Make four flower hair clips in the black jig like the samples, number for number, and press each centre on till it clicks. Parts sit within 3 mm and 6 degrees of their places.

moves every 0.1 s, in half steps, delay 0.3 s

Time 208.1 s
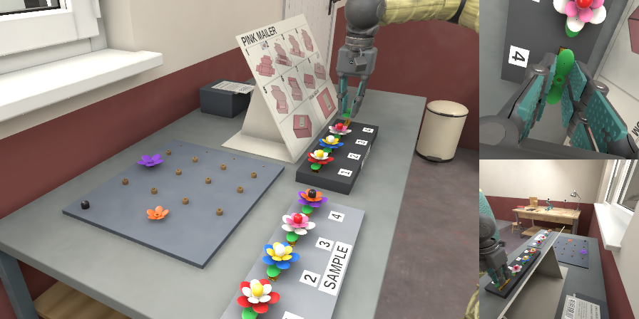C529 R571582470500600499412500547018e666528544

R500506498
R500508498
R500512498
R500518498
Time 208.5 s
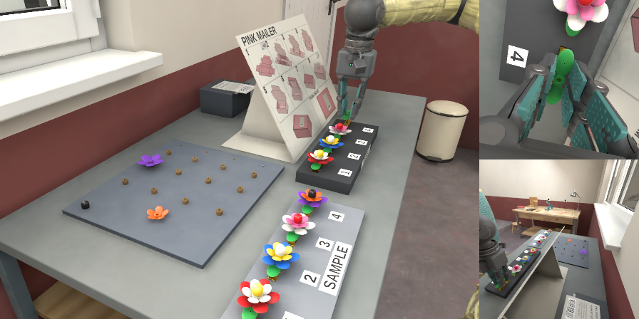C529 R571584470500600500412500547018e667529544

R500518498
R500514498
R500508498
R500502500
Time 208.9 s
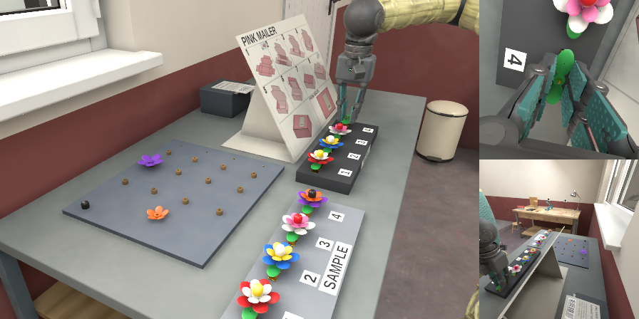C529 R571587470500600500412500547018e666529544

hold
hold
hold
hold
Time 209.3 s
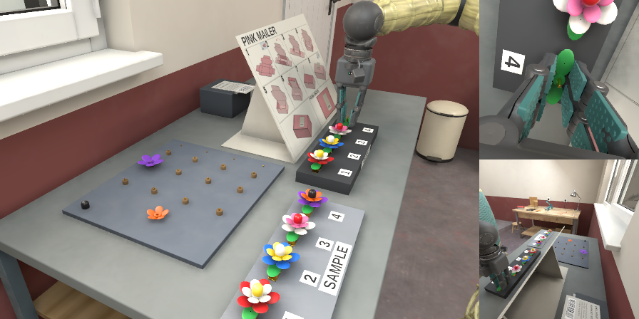C529 R571589470500600500412500547018e666530544

R500498498
hold
hold
R500500498
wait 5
Re500482498
hold
Re502476498
hold
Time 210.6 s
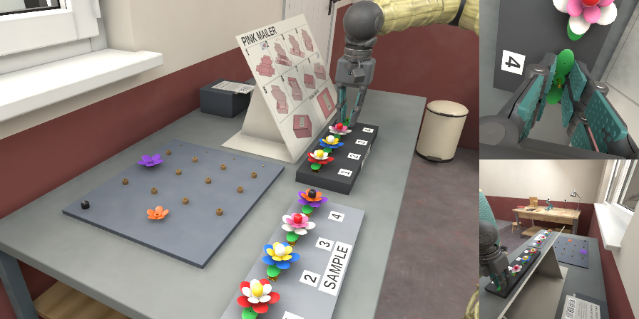C529 R571589470500600500412500547018e666529544

R500498498e496474496
Re500464496
hold
Re500462494
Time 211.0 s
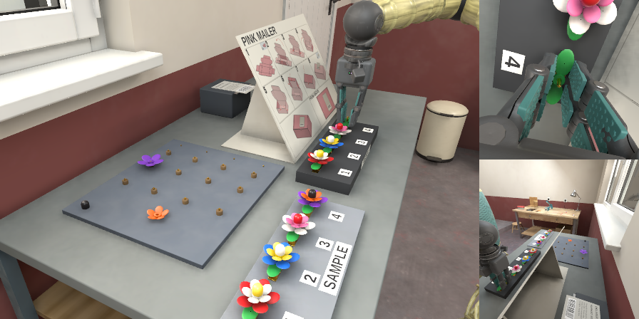C529 R571588470500600500412500547018e667525544

Re498452492
Re497452490
hold
hold
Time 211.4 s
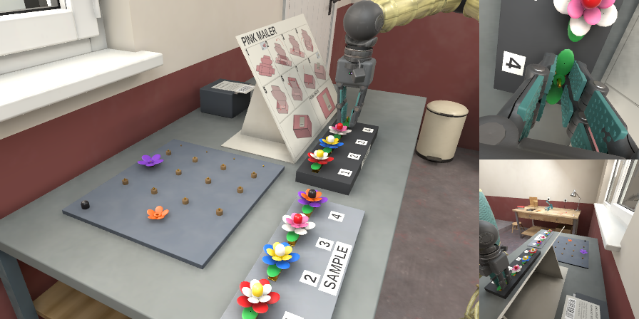C529 R571589470500600500412500547018e666518543

hold
hold
hold
R500500498500500500508
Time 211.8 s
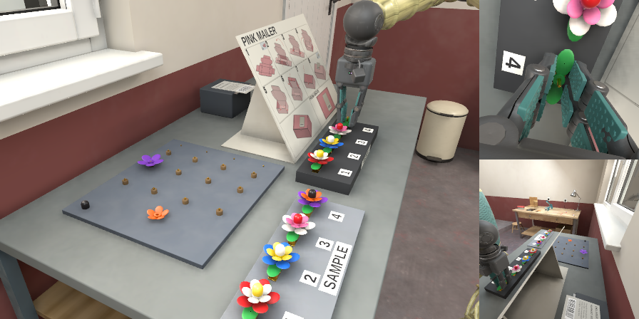C529 R571588470500600500412500547018e666512542

hold
hold
hold
R500492498
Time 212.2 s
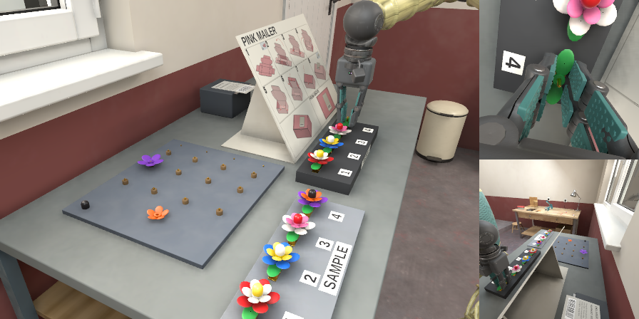C529 R571588470500600500412500547018e666512542

R500480500e504516502
R498464498e500528504
R496452492e494520504
R489450481500500500540e480478497
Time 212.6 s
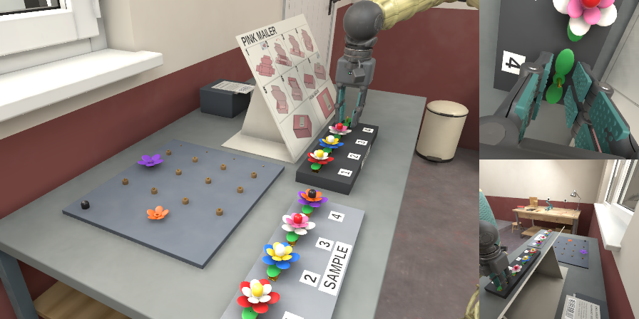C529 R571588470500600500412500547026e666512542

R476460461500500500540e455420483
R463470444500500500538e432382470
R454480429e412374459
R448490421500500500500e397382450
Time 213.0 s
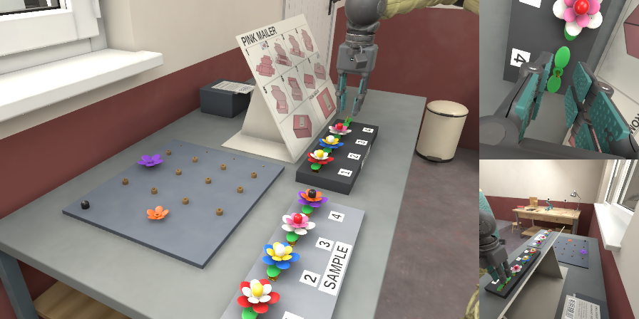C529 R570579468500600500412500547029e665514542

R445498415e385396442
R441500409e383412437
R439500406e384426433
R439500406e388440430
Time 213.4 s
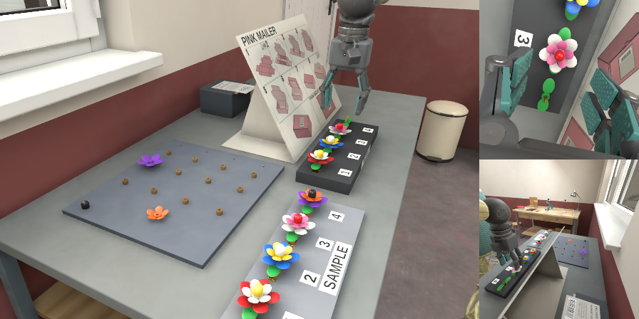C529 R561575454500600501412500547067e647488533

R437500408e394450428
R435498410e398460426
R426498418e404472429
R418500429e410484433
